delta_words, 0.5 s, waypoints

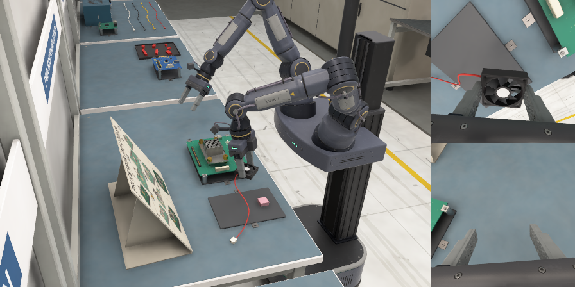R -118 792 1626, -50 77 -40, -63 0 78, 78. L 103 792 1147, 17 98 -9, 46 0 89, 59. Base. Camera 908, 0 52 86, 100 0 0

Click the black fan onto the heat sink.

R right 0 L left 87 up 22 away 163 ccw 32 tipright 3 close 10 B500500500
